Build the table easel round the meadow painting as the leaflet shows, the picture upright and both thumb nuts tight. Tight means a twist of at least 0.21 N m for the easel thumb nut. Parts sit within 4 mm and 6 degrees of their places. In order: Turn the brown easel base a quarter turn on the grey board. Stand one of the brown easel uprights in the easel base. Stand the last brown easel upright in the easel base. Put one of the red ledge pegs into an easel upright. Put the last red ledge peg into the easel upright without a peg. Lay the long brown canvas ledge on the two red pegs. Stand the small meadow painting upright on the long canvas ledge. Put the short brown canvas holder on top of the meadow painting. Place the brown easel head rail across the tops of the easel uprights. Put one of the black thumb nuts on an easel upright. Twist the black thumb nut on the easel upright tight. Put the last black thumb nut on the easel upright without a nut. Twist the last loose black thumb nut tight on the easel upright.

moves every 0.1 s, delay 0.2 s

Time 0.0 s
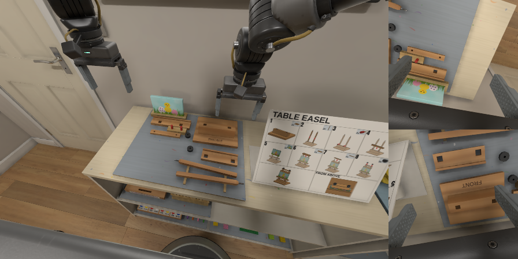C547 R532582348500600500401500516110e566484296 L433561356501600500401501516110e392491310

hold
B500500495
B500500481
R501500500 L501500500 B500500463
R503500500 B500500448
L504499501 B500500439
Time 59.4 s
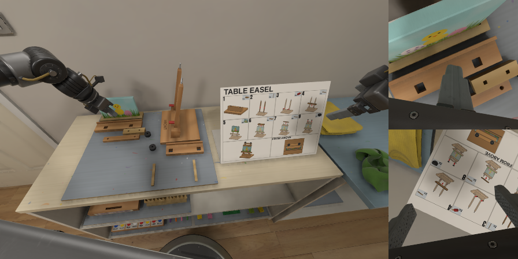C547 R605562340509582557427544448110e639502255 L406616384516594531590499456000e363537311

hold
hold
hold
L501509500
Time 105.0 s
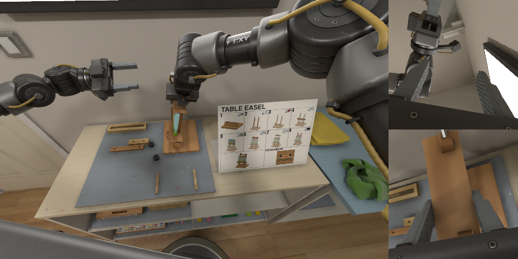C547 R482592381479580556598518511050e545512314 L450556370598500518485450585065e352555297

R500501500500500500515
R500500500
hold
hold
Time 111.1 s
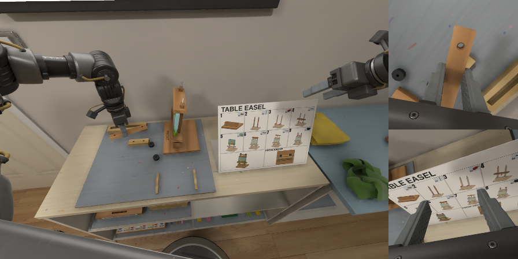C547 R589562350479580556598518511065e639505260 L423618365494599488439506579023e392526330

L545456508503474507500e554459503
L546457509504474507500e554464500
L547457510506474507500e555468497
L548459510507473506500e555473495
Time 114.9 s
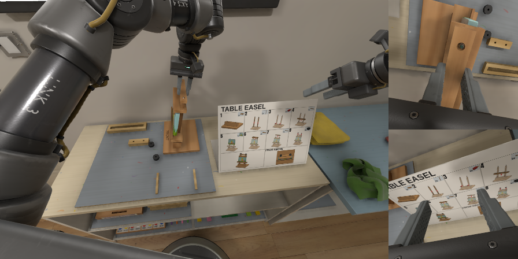C547 R589562350479580556598518511065e639505260 L486581380482598497402482490023e465507327

L499505500
L499504500
hold
hold
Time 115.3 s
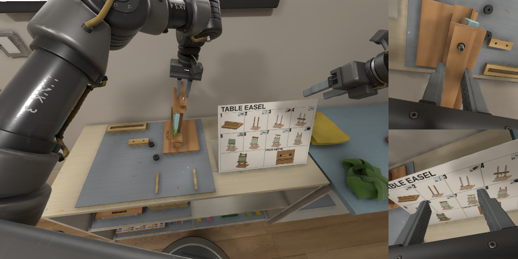C547 R589562350479580556598518511065e639505260 L486583380483598497402483490023e464507328

hold
hold
L500500500500500500515
hold
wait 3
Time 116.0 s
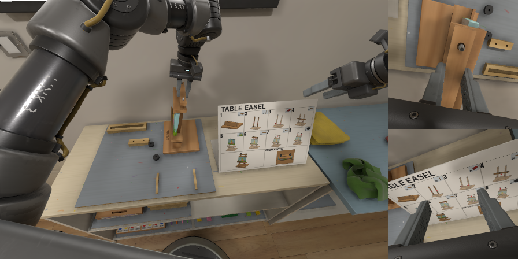C547 R589562350479580556598518511065e639505260 L486583380483598497402483490037e464507328

hold
L500498500
L502486500
L503472501500501500500
L496463500499506499500
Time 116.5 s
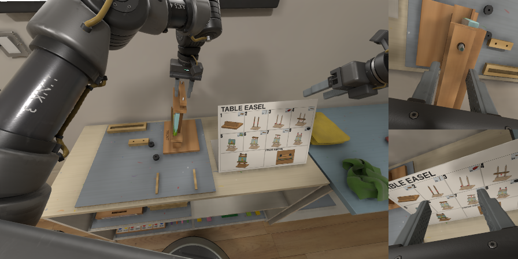C547 R589562350479580556598518511065e639505260 L486579380483598497402483490038e465506327

L484464498498512497500
L465479493498519495500
L452498486498524494509e419469501
L450517480498524494500e411480502
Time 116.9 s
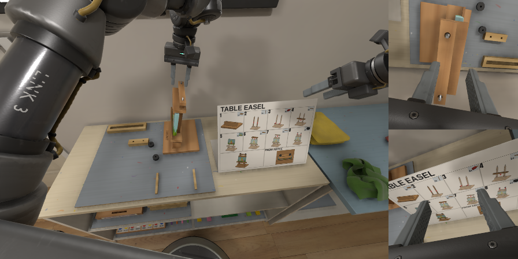C547 R589562350479580556598518511065e638505260 L479568379486599498401486505038e458498324

L457530476498521494500e421495502
L466540475499519495500
L470545475499517496500e437521508
L473548477499516496500e446527509
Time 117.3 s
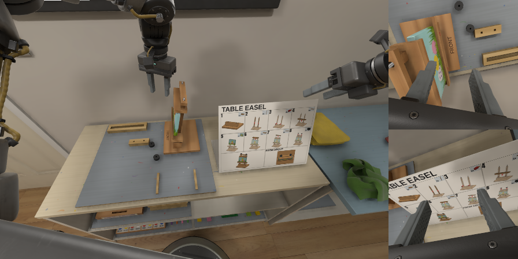C547 R590562350479580556598518511065e640505260 L462579370493600499407494536047e426494325

L474550478500515496500e452534509
L478553478500514497500e459538509
L483553478500512497500
L489555479500507498500e475542510
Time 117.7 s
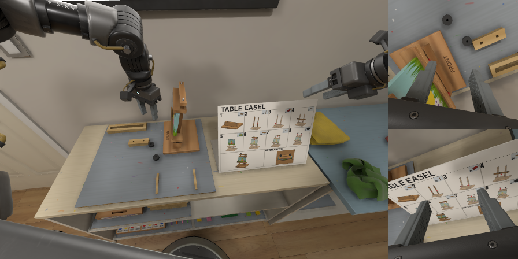C547 R590562350479580556598518511065e640505260 L451603359499600500418499557047e406507328

L492556480e484544512
L498555483
L504553486500500500500
L510545489
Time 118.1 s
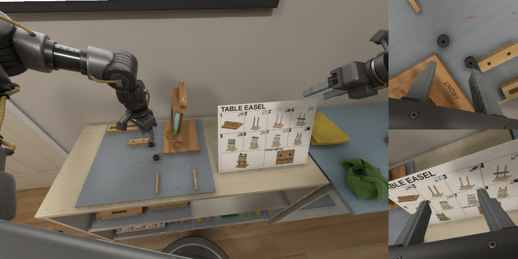C547 R589562350479580556598518511065e639505260 L448623353500600500420500560047e399524333

L512533493
L508518496
L503506499
hold
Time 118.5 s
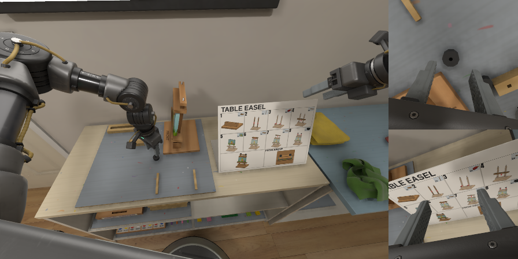C547 R589562350479580556598518511065e639505260 L452637349500600500420500560047e403535337

hold
hold
hold
L501508500500505500500
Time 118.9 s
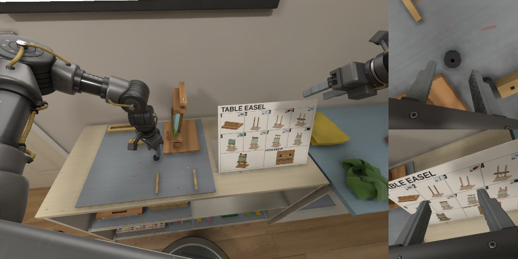C547 R589562350479580556598518511065e639505260 L452637349500600500420500560047e403535337

L501516500500509500500
L500521499500509500500e500521503
L500520500500506500500e497522502
L500520500e500519502
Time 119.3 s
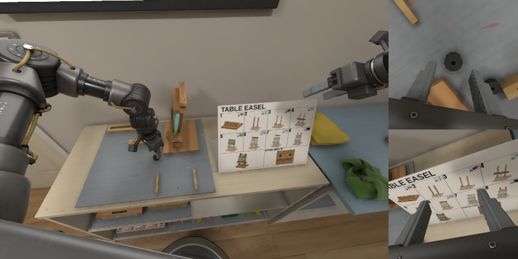C547 R589562350479580556598518511065e639505260 L452643349500600500427500568047e403539338

L500518500
L500512500500500500500
hold
hold
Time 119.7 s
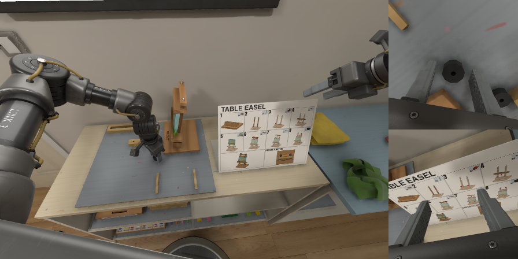C547 R589562350479580556598518511065e639505260 L453649349500600500428500569047e404545339

L500499499500500500460
L500499499500500500460
L500500500500500500460
L500500500500500500469
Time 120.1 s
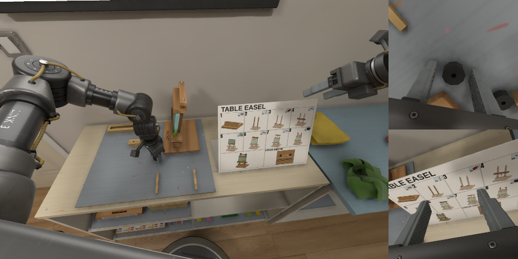C547 R589562350479580556598518511065e639505260 L453649349500600500428500569031e404545339

hold
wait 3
L500487500
L499474501500499500500
L493462503500495501500
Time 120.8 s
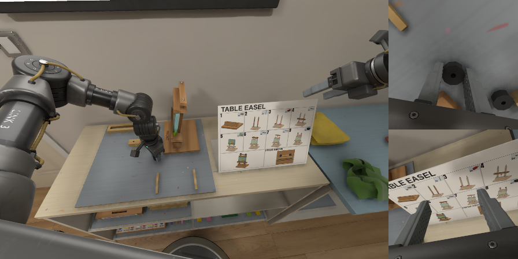C547 R589562350479580556598518511065e639505260 L453649349500600500428500569029e404544339

L487456504500491502500e488467491
L489448508500488502500e492462490
L494444510500487503500e497460490
L501442512500487503500
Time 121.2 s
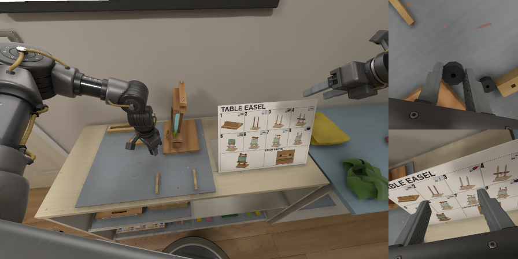C547 R589562350479580556598518511065e639505260 L449633351499600500422499563029e399532335

L507441513500488503500
L513442514500488503500e523454491
L517444515500488503500e531453491
L521445515500488503500e537453488
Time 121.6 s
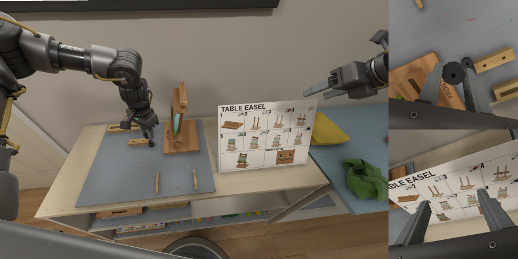C547 R589562350479580556598518511065e639505260 L451607356495600500411495546029e404516332

L525448515500488503500e539461489
L528450515501487503500e545465488
L531452516501486503500e551468487
L537456516502486503500e558475487
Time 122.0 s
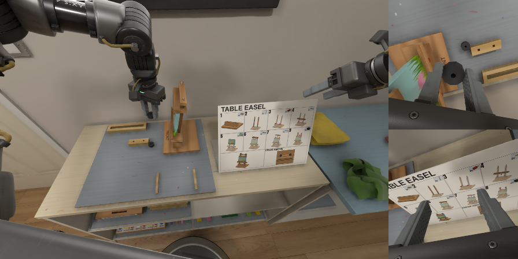C547 R589562350479580556598518511065e639505260 L461585363491600499405491530029e420499327

L541462515502485503500e566481486
L545476512502482504500e569494490
L545491510503481504500
L537509505503484504500
